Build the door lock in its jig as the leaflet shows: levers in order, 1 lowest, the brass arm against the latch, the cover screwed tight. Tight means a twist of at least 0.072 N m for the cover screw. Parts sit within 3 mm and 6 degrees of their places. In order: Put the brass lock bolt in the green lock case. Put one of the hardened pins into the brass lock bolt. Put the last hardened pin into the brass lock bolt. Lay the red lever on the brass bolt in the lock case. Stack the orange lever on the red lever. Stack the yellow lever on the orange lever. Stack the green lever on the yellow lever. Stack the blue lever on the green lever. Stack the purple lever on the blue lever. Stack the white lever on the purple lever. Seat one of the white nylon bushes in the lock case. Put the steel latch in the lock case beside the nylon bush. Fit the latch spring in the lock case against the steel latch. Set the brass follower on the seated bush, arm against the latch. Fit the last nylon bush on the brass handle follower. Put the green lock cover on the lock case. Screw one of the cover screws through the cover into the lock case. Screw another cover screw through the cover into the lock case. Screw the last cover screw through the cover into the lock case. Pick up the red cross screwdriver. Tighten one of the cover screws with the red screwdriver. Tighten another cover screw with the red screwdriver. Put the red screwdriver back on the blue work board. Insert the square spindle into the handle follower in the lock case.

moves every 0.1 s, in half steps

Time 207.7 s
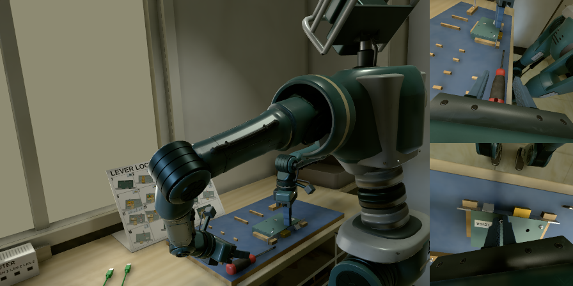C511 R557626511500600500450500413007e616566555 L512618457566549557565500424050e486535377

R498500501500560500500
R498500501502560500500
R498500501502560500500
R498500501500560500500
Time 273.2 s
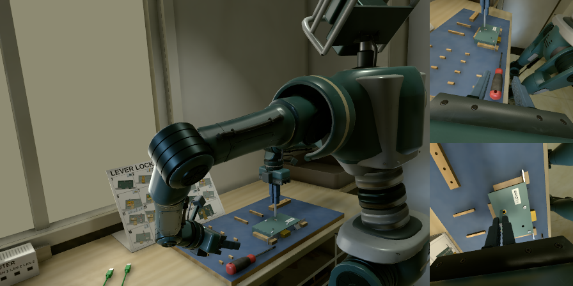C511 R548610523500600500563500422006e613559559 L506608452567549557565500424045e488527372

R496500491498492500500
hold
hold
hold
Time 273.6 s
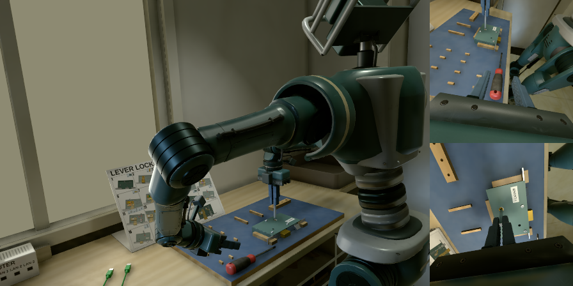C511 R548610522501600499565499424006e612559558 L506608452566549557565500424045e488527372

R500504500
R498508500502498500500
R498510500
R498510500
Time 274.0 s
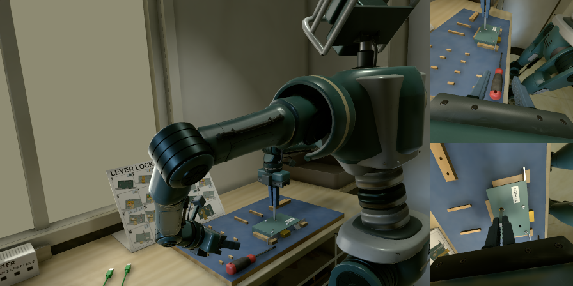C511 R547612522500600500566500425006e612560558 L506608452566549557565500424045e488527372

R500510500
R502510500
R502510500
R500510500
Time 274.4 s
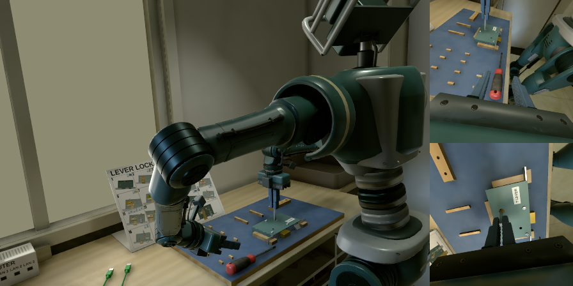C511 R547614522500600500566500425006e613561558 L506608452566549557565500424045e488527372

R500510500
R500510498
R500510500
R500510500
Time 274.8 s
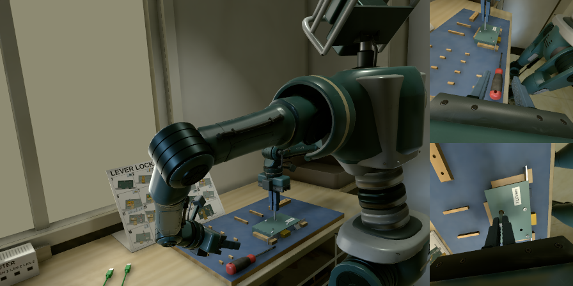C511 R547616522501600500566500425006e613561557 L506608452566549557565500424045e488527372

R500510500
R500508500
R500504500
hold
hold
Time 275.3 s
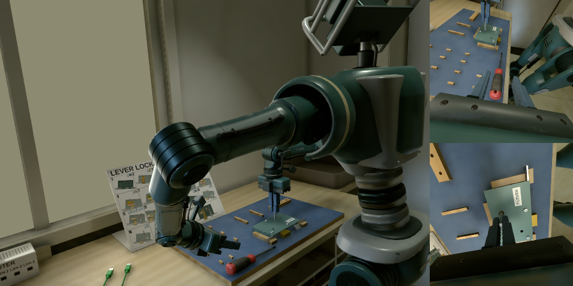C511 R548618522501600500566500425006e613562557 L506608452566549557565500424045e488527372

R500502500500500500510
R500502500500500500505
hold
hold
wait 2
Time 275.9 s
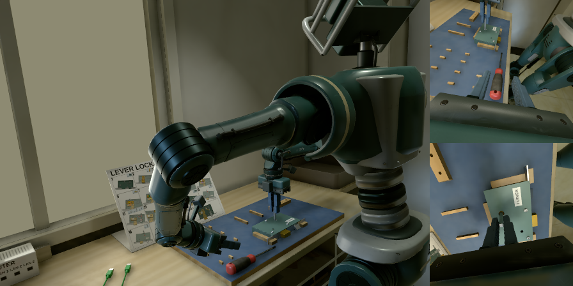C511 R548618522501600500566500425011e613562557 L506608452567549557565500424045e488527372

R500490500
R500468500
R503452505
R512446509
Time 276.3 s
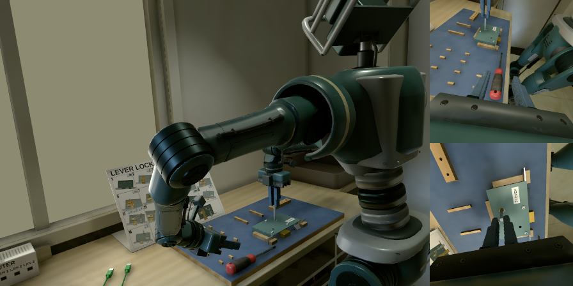C511 R548611522500600500566500425011e613560558 L506608452567549557565500424045e488527372

R530452520
R550466531
R564478539
R567482544e580488520
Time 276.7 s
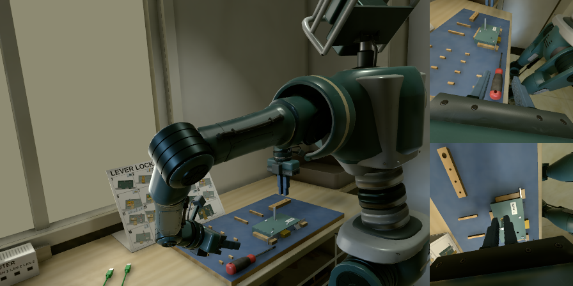C511 R559604529500600500566500425011e622555563 L506608452567549557565500424045e488527372

R565482543
R566482541
R561484538
R550488531
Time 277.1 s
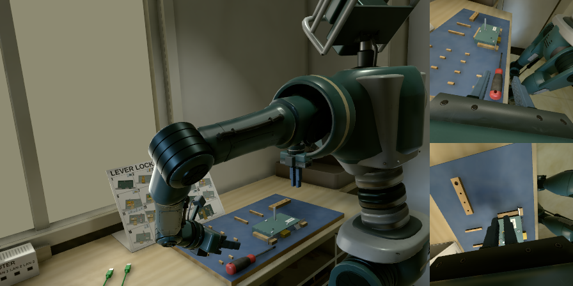C511 R572600537500600500566500425011e639551566 L506608452566549557565500424045e488527372

R534492521
R514496510
hold
hold
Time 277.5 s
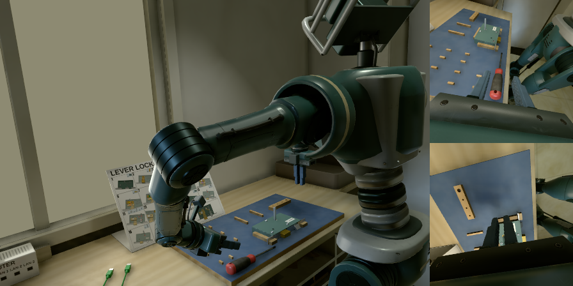C511 R575599539500600500566500425011e644549567 L506608452567549557565500424045e488527372

hold
hold
hold
hold
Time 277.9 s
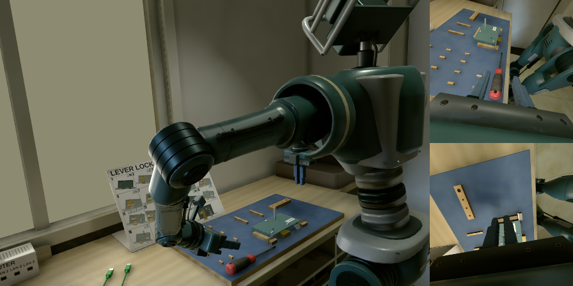C511 R575599539500600500566500425011e644549567 L506608452567549557565500424045e488527372

hold
hold
hold
hold
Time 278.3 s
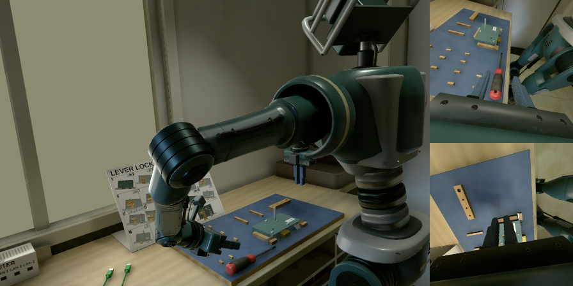C511 R575599539500600500566500425011e644549567 L506608452567549557565500424045e488527372

done
